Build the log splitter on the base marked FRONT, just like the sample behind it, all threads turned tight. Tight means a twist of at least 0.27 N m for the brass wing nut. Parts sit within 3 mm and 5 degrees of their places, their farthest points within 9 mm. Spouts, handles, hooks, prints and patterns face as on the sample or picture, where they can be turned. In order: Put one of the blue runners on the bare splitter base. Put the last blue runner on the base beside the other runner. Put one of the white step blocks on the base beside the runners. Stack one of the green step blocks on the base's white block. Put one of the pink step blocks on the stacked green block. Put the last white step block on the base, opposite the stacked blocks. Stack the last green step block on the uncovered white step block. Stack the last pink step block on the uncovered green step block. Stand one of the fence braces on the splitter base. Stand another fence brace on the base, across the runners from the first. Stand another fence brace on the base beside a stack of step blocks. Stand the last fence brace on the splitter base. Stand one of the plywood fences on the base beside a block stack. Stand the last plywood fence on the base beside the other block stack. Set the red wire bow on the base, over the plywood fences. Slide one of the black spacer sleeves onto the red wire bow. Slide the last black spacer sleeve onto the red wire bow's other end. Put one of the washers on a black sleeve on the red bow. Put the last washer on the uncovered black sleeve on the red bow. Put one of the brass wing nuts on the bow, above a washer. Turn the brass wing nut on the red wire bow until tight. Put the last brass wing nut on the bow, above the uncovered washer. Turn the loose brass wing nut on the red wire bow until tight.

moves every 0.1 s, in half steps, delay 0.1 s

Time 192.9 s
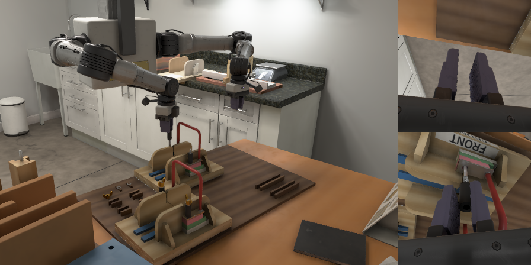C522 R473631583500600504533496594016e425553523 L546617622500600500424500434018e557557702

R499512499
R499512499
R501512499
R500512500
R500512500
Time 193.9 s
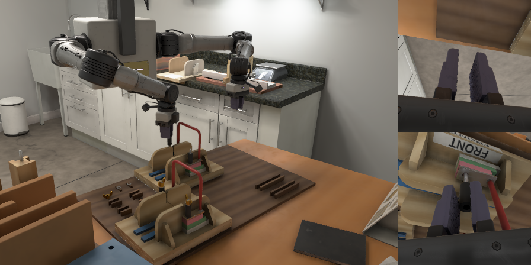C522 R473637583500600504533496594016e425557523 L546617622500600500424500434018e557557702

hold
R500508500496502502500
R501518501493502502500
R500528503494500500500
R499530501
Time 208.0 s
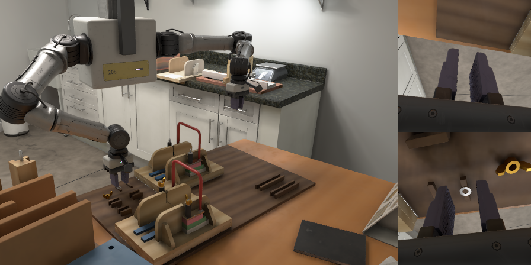C522 R433666539499600501424500435030e365582511 L546617622500600500424500434018e557557702

hold
hold
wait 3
R501512501499500499500
R501526501
R500532503
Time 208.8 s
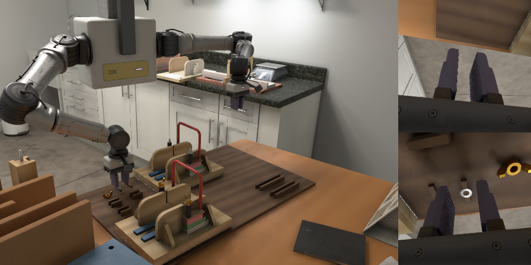C522 R433668539500600500424500435030e366584512 L546617622500600500424500434018e557557702

R500528500
R500516500
R500506500
hold
R500500500500500500482
hold
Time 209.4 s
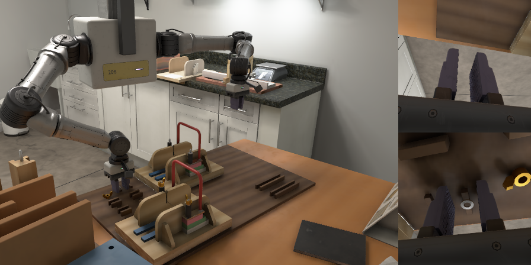C522 R433672539500600500424500435030e367586512 L546617622500600500424500434018e557557702

hold
hold
hold
hold
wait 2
R500480500
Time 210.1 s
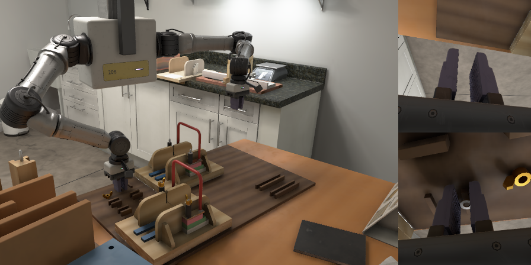C522 R433672539500600500424500435015e367586512 L546617622500600500424500434018e557557702

R500454500500496500500
R504424504500486500500e498454487
R512406511500474500500e507442484
R521408522500450500500e519442485
R527420530501428501500
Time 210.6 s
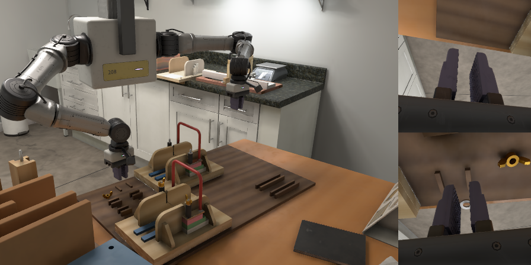C522 R435655541501600500434500425015e367575509 L546617622500600500424500434018e557557702

R532442536500416503500
R534462537499412501500
R534474540500412500500e558470497
R532478539500412500500
R534480537500412500500
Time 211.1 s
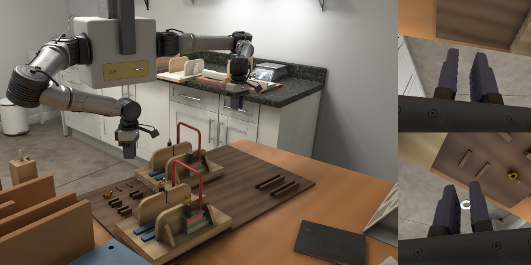C522 R443642551500600500506500400015e381566508 L546617622500600500424500434018e557557702

R534480537501412501500
R534480537501412501500e561472508
R534480537501412499500e558472511
R534480537501412499500e557472512
R532480536500412500500
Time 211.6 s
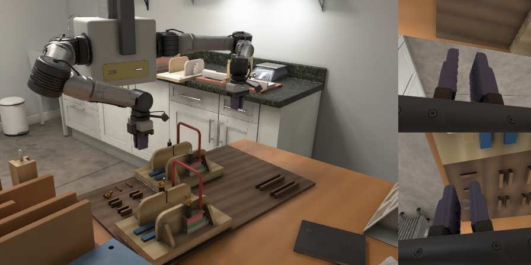C522 R452637561500600500577500436015e397559510 L546617622500600500424500434018e557556702

R532480536500412500500
R534476537500412500500
R534480537500412500500
R534480537500412500500e556470525
R532480536500412500500e552474527
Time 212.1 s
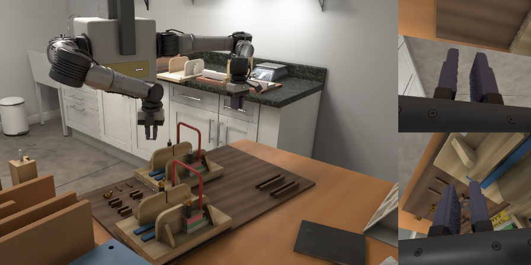C522 R461631570500600500599500513015e412552516 L546617622500600500424500434018e557557702

R532480536500412500500e549478527 Le500496500
R532486539500412500500
R534490537500412500500
R531514534500418500500
R525532529500430500500
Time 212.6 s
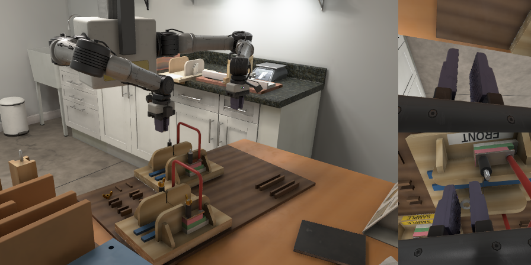C522 R470628580500600500559500581015e424550523 L546617622500600500424500434018e557556702

R516544518500454500500
R509542508500478500500
R501526501
hold
hold
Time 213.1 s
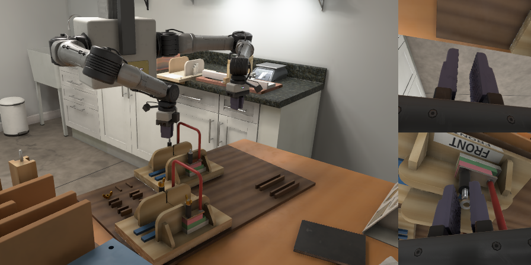C522 R473637584500600500533500594015e428555525 L546617622500600500424500434018e557556702

hold
R500502500
R499506499
R499510499
R499512499
R500512500
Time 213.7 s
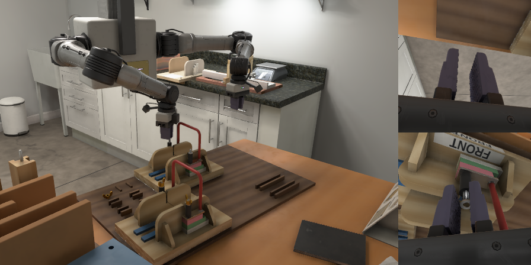C522 R473638583500600500534500594015e428556525 L546617622500600500424500434018e557556702

R500512500
R500512500
R500512500
R500512500
R500508500
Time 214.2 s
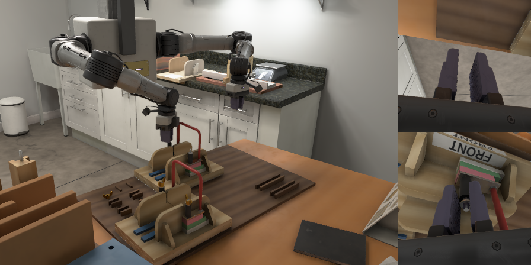C522 R473641584500600500534500594015e429559525 L546617622500600500424500434018e557556702

R500504500
hold
hold
R500500500500500500510
R500500500500500500509
hold
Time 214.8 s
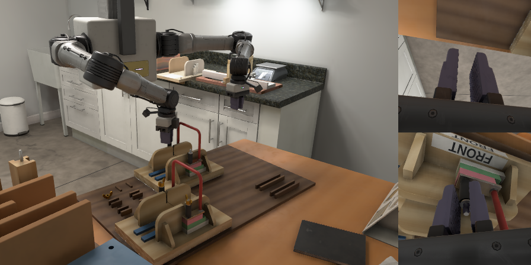C522 R473642584500600500534500594018e429559525 L546617622500600500424500434018e557556702

hold
hold
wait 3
R500478497
R494456492500502500500e488462492
R476442473500506500500
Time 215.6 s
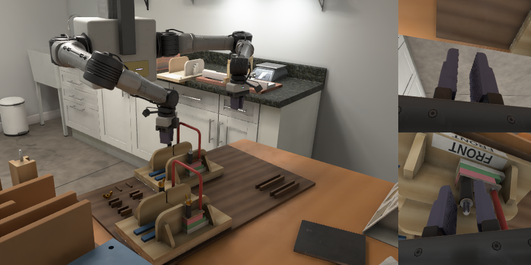C522 R473639583500600500534500594024e428555525 L546617622500600500424500434018e557556702

R454444452500512500529
R434470433500518500500
R427504423500520500500
R425528419500522500500
R426538420500522500500e398512462
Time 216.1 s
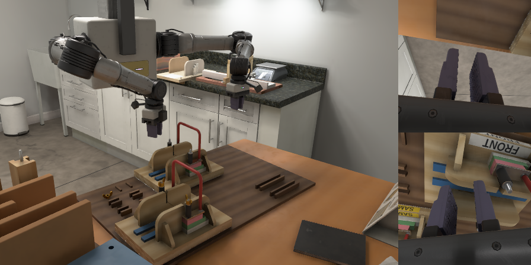C522 R458632568500600500547500589031e405550513 L546617622500600500424500434018e557556702

R427542420500520500500e403512472
R427542420500520500500
R427542423500520500500e386534481
R427542423500520500500e381542490
R428546425499520501500e392540498
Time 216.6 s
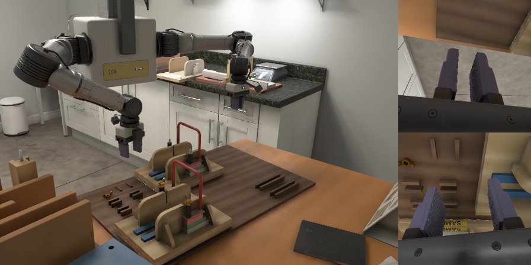C522 R438643546501600500563499578053e376557507 L546617622500600500424500434018e557556702

R432554426499520501500e397544505
R441568437500518500500e420550510
R453576448500514500500
R472566468
R488548486499504499500
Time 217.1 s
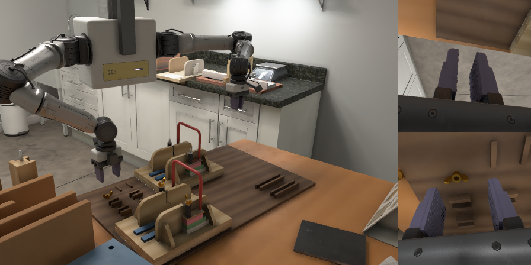C522 R423660530500600500574500567053e358568509 L546617622500600500424500434018e557556702

R497526497
hold
hold
R503512500
R501526501e507524504
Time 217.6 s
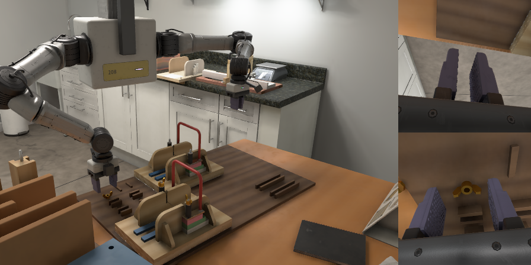C522 R422665529501600500575500567053e359571510 L546617622500600500424500434018e557556702

R500532503501502501500e500532506
R499526501e497528506
R499516499e499518504
hold
R500500500
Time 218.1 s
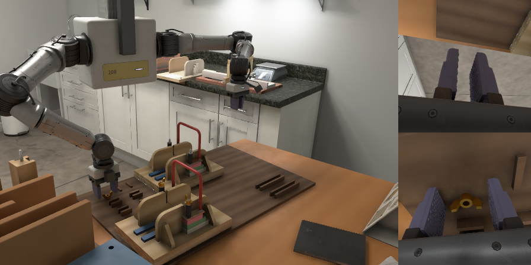C522 R422671529500600500575500566053e359576511 L546617622500600500424500434018e557556702

R500500500499500499480
R500500500
hold
hold
hold
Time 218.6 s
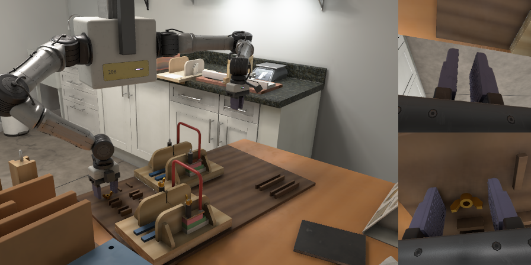C522 R422671529501600500575500566046e359576511 L546617622500600500424500434018e557556702

hold
hold
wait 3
R500480500
R501458501
R510430504500496500500
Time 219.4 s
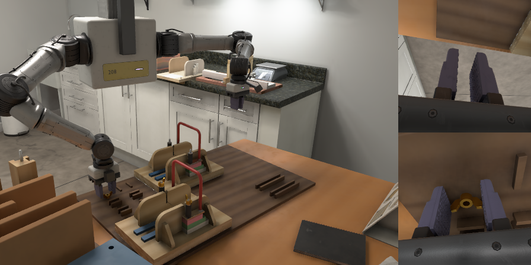C522 R422669529501600500575500566038e357574510 L546617622500600500424500434018e557556702

R524414509501490501500
R544410517501482501500
R560420523500474500500
R577434531500468500500e576464489
R588448535500464500500
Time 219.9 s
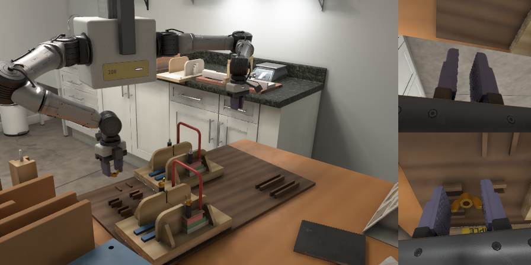C522 R433647533500600500564500577038e366563508 L546617622500600500424500434018e557556702

R596460535500462500500
R596468535500460500500
R596470538500460500500
R598470539499460499500
R599470538499460499500
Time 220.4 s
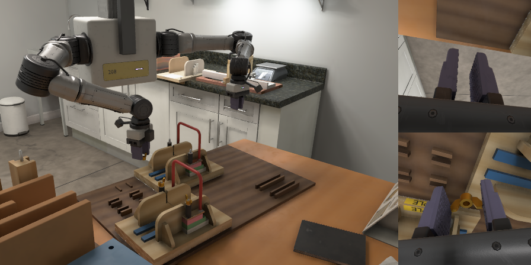C522 R458637543500600500533500594038e393559509 L546617622500600500424500434018e557556702

R597472536500460500500e596484526
R597472536500460500500e593486532
R596474538500460500500e589490537
R592484536501462499500e583498540
R582500533501468499500
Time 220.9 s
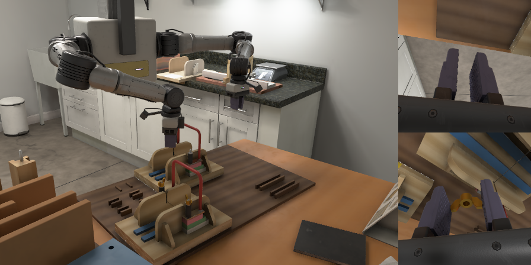C522 R484630553500600500496500600038e418557518 L546617622500600500424500434018e557556702

R554516521499478499500
R527526509499488499500
R509522503
hold
hold
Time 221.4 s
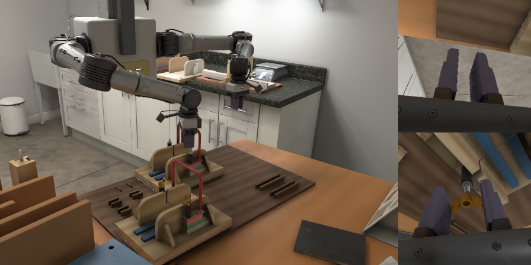C522 R494634557500600500482500598038e425560523 L546617622500600500424500434018e557556702

hold
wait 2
R500502500
R500506500501498501500
R500510500
R500512500
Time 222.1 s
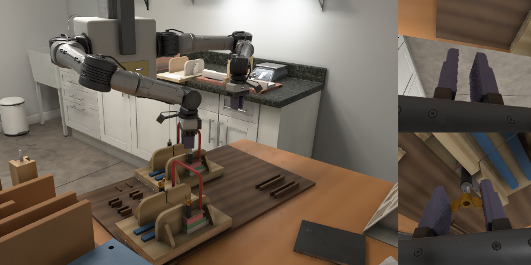C522 R494635557500600501481499598038e425561523 L546617622500600500424500434018e557556702

R499512501
R499512501
R500512500
R500510500
hold
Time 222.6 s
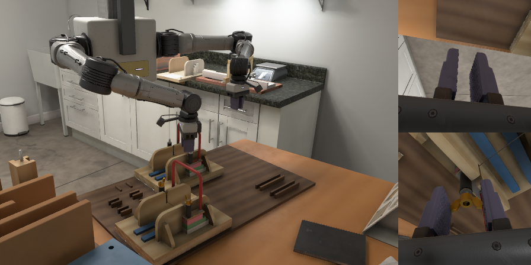C522 R494638557500600501481499598038e425563523 L546617622500600500424500434018e557556702

hold
R500500500
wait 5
R500500500500500500510
R501500499500500500509
hold
hold
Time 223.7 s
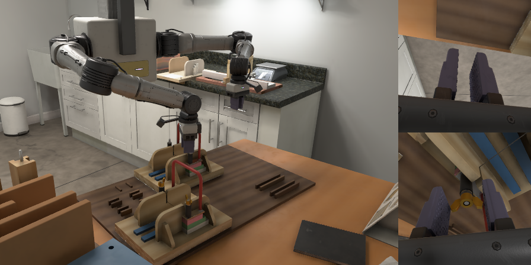C522 R494639557500600501481499598047e425563523 L546617622500600500424500434018e557556702

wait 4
R497500500
hold
hold
hold
R500480500
